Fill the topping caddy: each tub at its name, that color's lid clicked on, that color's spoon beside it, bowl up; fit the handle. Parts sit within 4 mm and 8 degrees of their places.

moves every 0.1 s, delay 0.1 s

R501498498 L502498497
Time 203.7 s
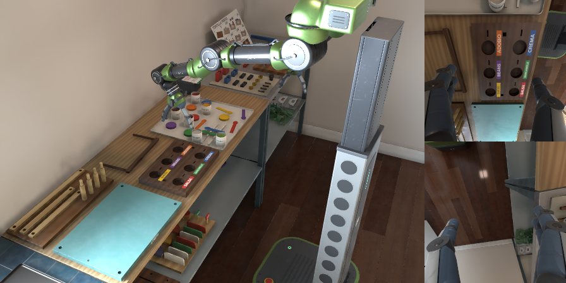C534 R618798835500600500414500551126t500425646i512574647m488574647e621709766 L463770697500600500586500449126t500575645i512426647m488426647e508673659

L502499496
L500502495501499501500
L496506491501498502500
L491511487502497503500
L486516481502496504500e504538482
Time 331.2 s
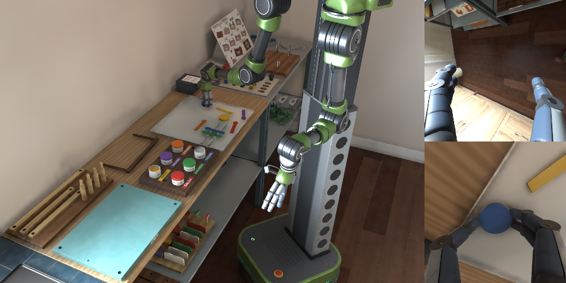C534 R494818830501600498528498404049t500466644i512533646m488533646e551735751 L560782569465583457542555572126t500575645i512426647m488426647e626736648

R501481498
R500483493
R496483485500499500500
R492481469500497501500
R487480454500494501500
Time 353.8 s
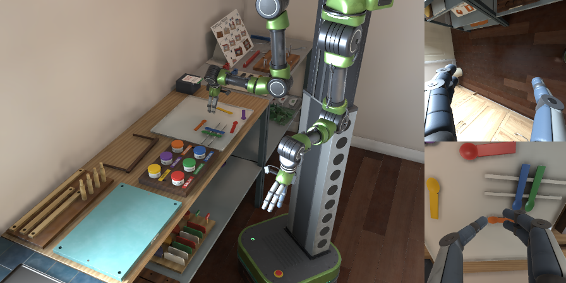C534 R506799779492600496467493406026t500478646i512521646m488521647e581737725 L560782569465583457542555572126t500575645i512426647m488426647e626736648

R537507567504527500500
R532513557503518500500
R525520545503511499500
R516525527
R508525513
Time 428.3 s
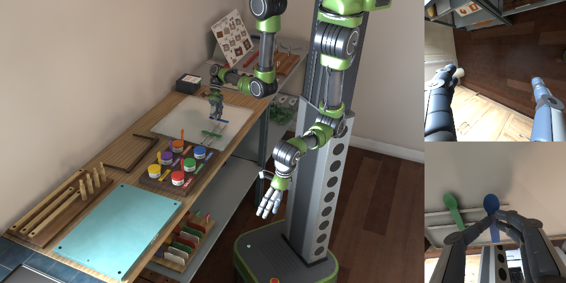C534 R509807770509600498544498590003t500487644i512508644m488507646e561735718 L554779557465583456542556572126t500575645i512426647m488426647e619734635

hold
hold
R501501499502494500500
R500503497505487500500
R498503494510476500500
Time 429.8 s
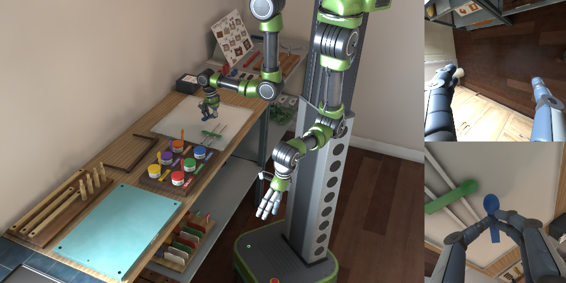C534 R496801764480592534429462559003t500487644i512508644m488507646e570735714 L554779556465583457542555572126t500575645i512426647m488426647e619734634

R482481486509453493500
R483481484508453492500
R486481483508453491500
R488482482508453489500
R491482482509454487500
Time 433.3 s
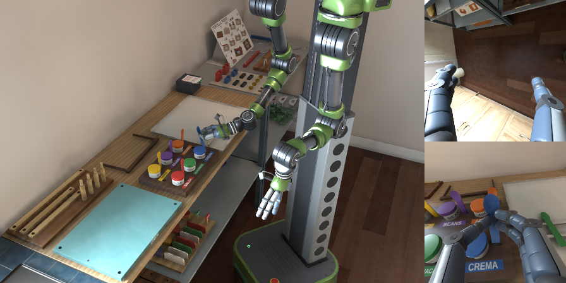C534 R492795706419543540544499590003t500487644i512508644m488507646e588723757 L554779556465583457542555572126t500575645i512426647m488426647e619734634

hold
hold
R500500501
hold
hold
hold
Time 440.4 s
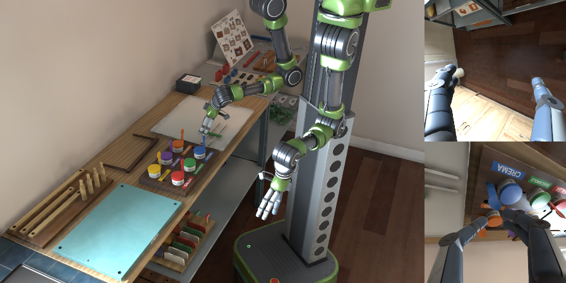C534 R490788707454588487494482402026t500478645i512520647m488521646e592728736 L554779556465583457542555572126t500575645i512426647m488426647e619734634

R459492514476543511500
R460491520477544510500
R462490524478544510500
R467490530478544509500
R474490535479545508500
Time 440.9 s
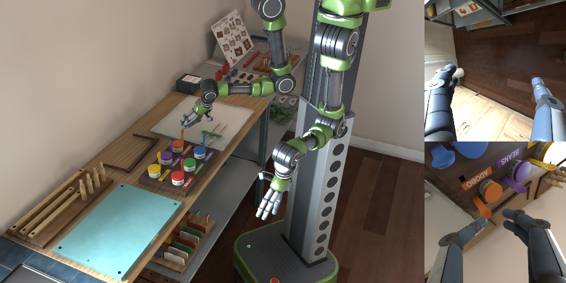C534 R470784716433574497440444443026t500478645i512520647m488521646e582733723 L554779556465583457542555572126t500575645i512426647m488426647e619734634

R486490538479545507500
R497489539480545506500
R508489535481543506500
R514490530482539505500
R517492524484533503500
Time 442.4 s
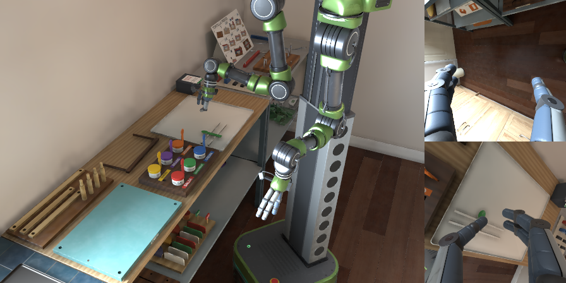C534 R490779749474590534493463593026t500478645i512520647m488521646e581732710 L554779556465583457542555572126t500575645i512426647m488426647e619734634

R519515504474540488500
R514524502474535485500
R511535501476528484500
R506548501483517488500
R503557500
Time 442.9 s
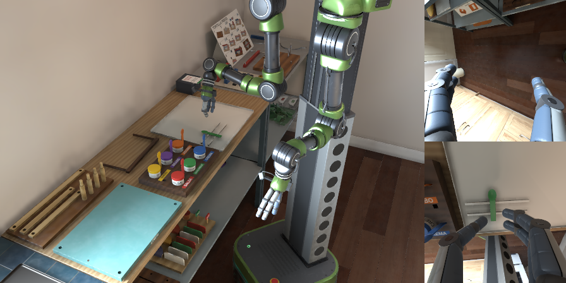C534 R498790750505600503540495591026t500478645i512520647m488521646e571734711 L554779556465583457542555572126t500575645i512426647m488426647e619734634

R502552500
R502539499500500499500
R501521500
hold
hold
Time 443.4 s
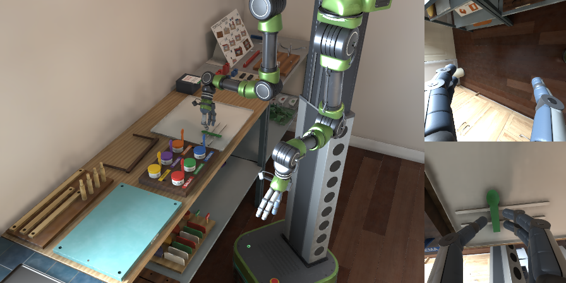C534 R498808750510600498544498590026t500478645i512520647m488521646e567735714 L554779556465583457542555572126t500575645i512426647m488426647e619734634

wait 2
R502507500
R502515500500499501500
R502519500
R502517500t500504500i500495500m500496500
R501514500t500505500
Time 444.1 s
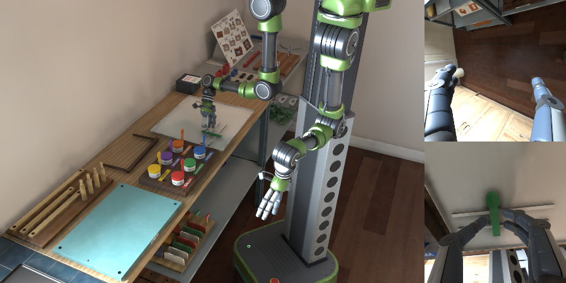C534 R499812750509600498543498590026t500478645i512520647m488521646e566735714 L554779556465583457542555572126t500575645i512426647m488426647e619734634

R501511500t500505500i500494500m500495500
R501507500t500505500i500494500m500495500
Rt500505500i500494500m500495500
Rt500505500i500494500m500495500
Rt500500501i500499499m500495500
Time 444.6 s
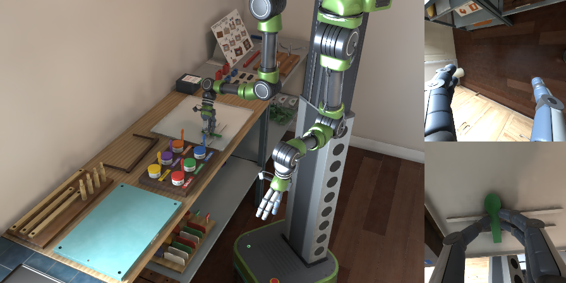C534 R499816749508600498543498590011t500485645i512513647m488514646e566735715 L554779556465583457542555572126t500575645i512426647m488426647e619734634

Rt500499500m500495500
Ri500500499m500495500
Rm500495500
Rm500495500
Rm500497500
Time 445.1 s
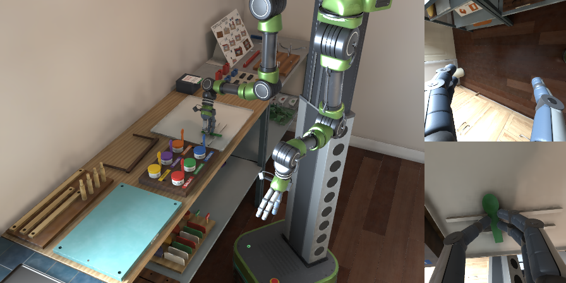C534 R499816750509600498543498590010t500484646i512512646m488509647e566735715 L554779556465583457542555572126t500575645i512426647m488426647e619734634

Rt500507498i500496499m500495498
Rt500513495i500491497m500491496
Rt500517492i500488495m500488494
Rt500513494
hold
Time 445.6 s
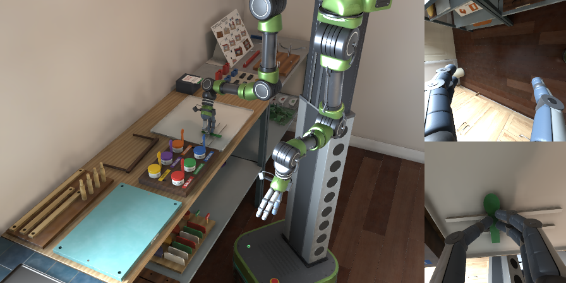C534 R499816750509600498543498590003t500487644i512508645m488507646e566735715 L554779556465583457542555572126t500575645i512426647m488426647e619734634

hold
R501491500
R501479500
R500459500
R500445500501500500500
R499442503507496505500
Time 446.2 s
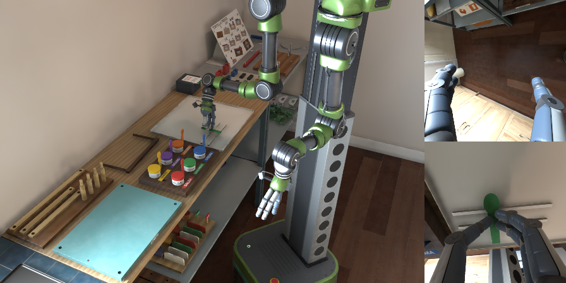C534 R499808750509600498543498590003t500487644i512508645m488507646e567735714 L554779556465583457542555572126t500575645i512426647m488426647e619734634

R496448507513491511500
R490460513521483516500
R484469517526475518500
R477477518529469517500
R474481515529465515500
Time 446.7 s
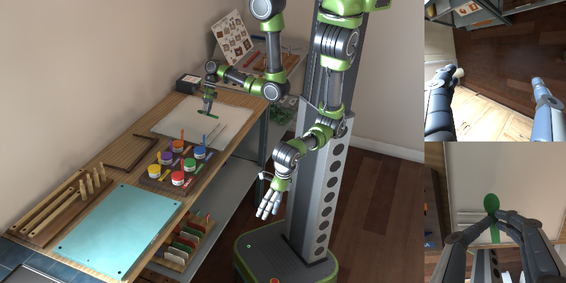C534 R493787756483595527520476595003t500487644i512508645m488507646e576733708 L554779556465583457542555572126t500575645i512426647m488426647e619734634

R470483509529463512500
R468483502528461511500
R466484494527460509500
R466485488526459507500
R467488481526458506500
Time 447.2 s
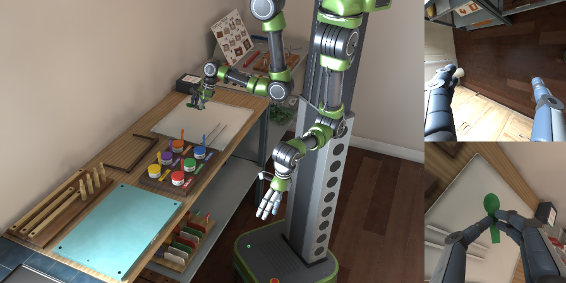C534 R479780757450576543479442578003t500487644i512508645m488507646e580733709 L554779556465583457542555572126t500575645i512426647m488426647e619734634

R468491476525458505500
R470495472525458503500
R471497469524458502500
R475500466524457500500
R478503463524457499500
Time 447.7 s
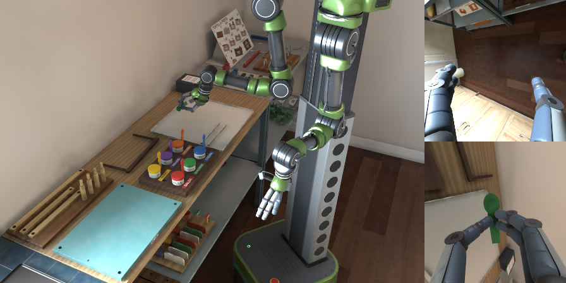C534 R465777745423558527448419526003t500488644i512508645m488507646e582733713 L554779556465583457542555572126t500575645i512426647m488426647e619734634

R483504461525457499500
R487505461525458499500
R493506461525458498500
R497508461525458497500
R502509461526458497500
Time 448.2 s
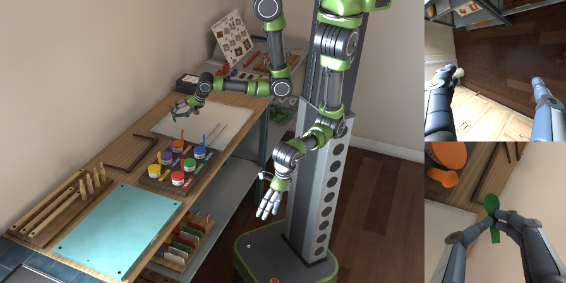C534 R458780726418556492453425453003t500488644i512508645m488507646e582733719 L554779556465583457542555572126t500575645i512426647m488426647e619734634

R505510463526459497500
R510510465527459496500
R512510469526462496500
R510508479518473497500
R506504490
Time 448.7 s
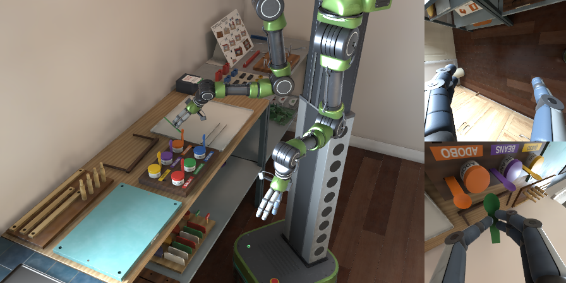C534 R461784711431567472488451413003t500488644i512508645m488507646e582733722 L554779556465583457542555572126t500575645i512426647m488426647e619734634

hold
hold
hold
R507504493510487499500
R514508485520473497500
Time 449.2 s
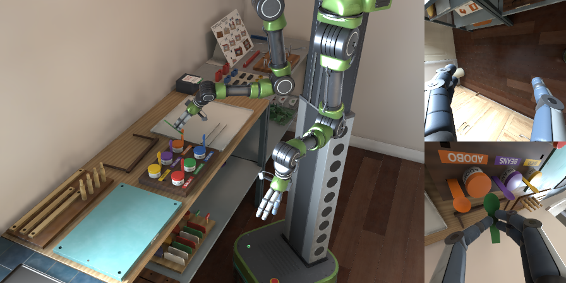C534 R462785710434569470494455411003t500488644i512508645m488507646e583733723 L554779556465583457542555572126t500575645i512426647m488426647e619734634

R520510480527464496500
R521509480529462496500
R521508483530462496500
R521508487531462496500
R520507490532463497500
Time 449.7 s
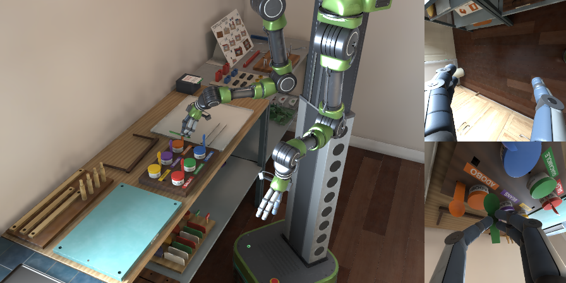C534 R472790701457586474547497412003t500488644i512508645m488507646e585732728 L554779556465583457542555572126t500575645i512426647m488426647e619734634

R519505492532463498500
R517502493532463498500
R516500495533464499500
R513498495533465500500
R510496495534465501500
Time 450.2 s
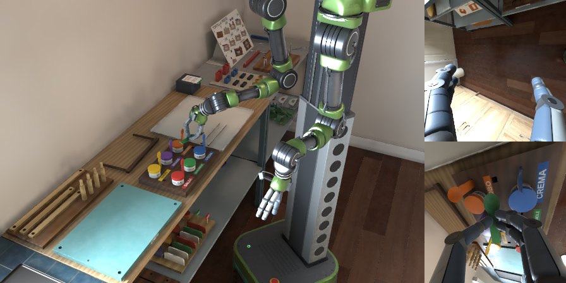C534 R479791699467594497583527452003t500488644i512508645m488507646e586731733 L554779556465583457542555572126t500575645i512426647m488426647e619734634

R507493494534465502500
R505492493535466503500
R504490491535467504500
R502490489535467505500
R501489486535467506500
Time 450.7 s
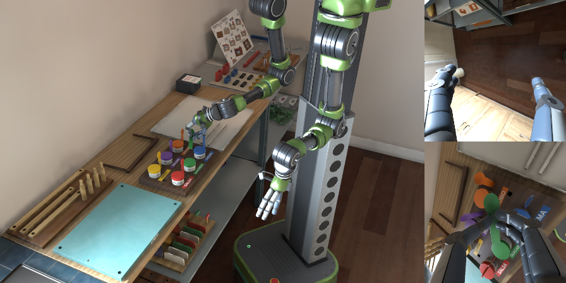C534 R481787696455584529589539525003t500488644i512508645m488507646e584730741 L554779556465583457542555572126t500575645i512426647m488426647e619734634

R500489483536468507500
R500490479536469509500
R501492477536469509500
R502498475534471509500
R503506477531475507500
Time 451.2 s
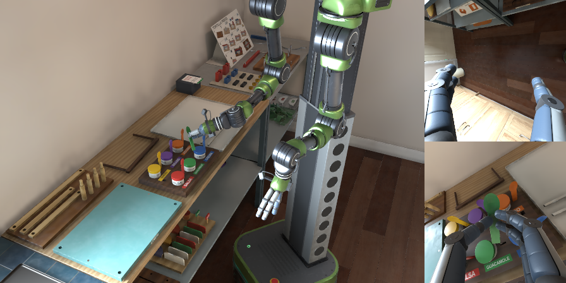C534 R480783688431559541563522575003t500488644i512508645m488507646e580730745 L554779556465583457542555572126t500575645i512426647m488426647e619734634

R503519482524482505500
R502529488517488502500
R502532494509494500500
R501529498
R501519500
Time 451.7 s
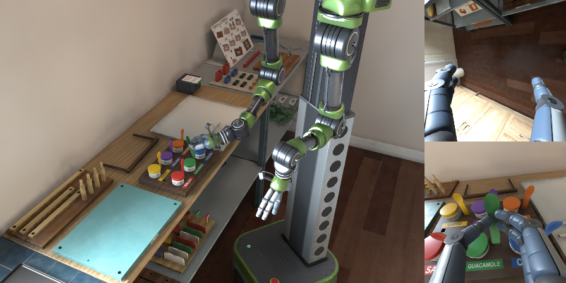C534 R481792682419543540544500590003t500488644i512508645m488507646e574731743 L554779556465583457542555572126t500575645i512426647m488426647e619734634

hold
hold
R501500501500500500500
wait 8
R500501501
R500503502501500500500
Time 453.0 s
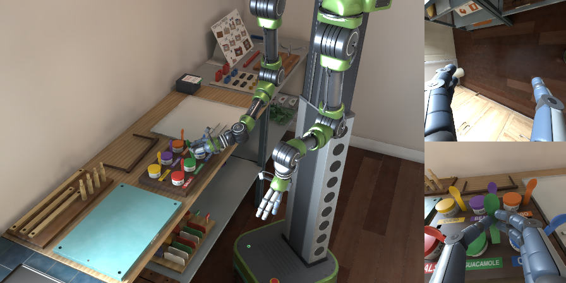C534 R481796682419543540544499590003t500488644i512508645m488507646e573732741 L554779556465583457542555572126t500575645i512426647m488426647e619734634

R500504502
R499504502
R499503501
R499503501
R500503501500500501500
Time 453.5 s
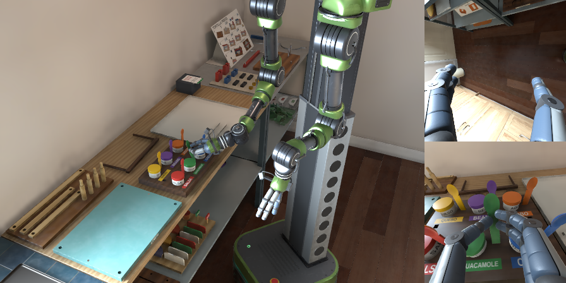C534 R480798682419543540544498590003t500488644i512508645m488507646e573732740 L554779556465583457542555572126t500575645i512426647m488426647e619734634

R501504501501500502500
R505504499504500507500
R509504496506500513500
R512504494508500518500
R513506494509500519500
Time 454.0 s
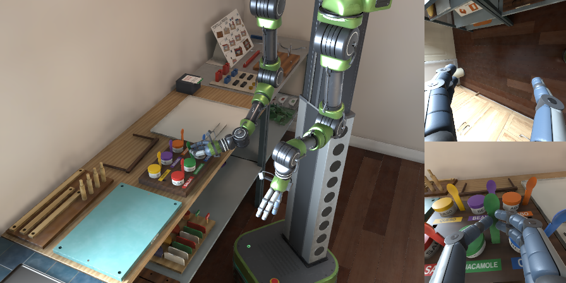C534 R481799682416535542544498590003t500488644i512508645m488507646e570733739 L554779556465583457542555572126t500575645i512426647m488426647e619734634

R511507495508500517500
R509507496506499514500
R506506497
R503506499502500504500
hold
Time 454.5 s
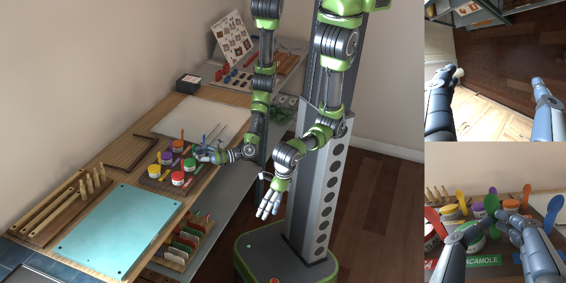C534 R486801680410510543543499590003t500488644i512508645m488507646e563735729 L554779556465583457542555572126t500575645i512426647m488426647e619734634

hold
R501500501
hold
hold
hold
hold
R501500501
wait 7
Rt500512495i500493497m500490495
Rt500506497i500499499m500497497
Rt500498500i500505501m500505499
